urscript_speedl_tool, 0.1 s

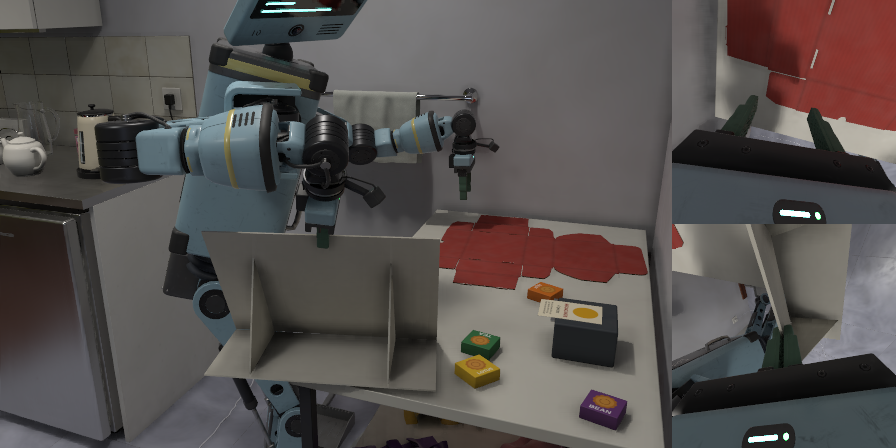R -31 378 1031, -5 88 46, -14 45 -88, 3. L 375 530 1826, 6 100 2, -33 4 -94, 70. Base. Camera 641, -1 32 95, 100 3 0

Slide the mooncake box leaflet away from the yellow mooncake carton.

speedl(in_tool([0.000, 0.000, 0.000, 0.00, 0.00, 0.00]), a=5) # right
rq_move(246) # right
speedl(in_tool([0.000, 0.000, 0.000, 0.00, 0.00, 0.00]), a=5) # left
rq_move(93) # left
set_base([0.000, 0.000, 0.00])
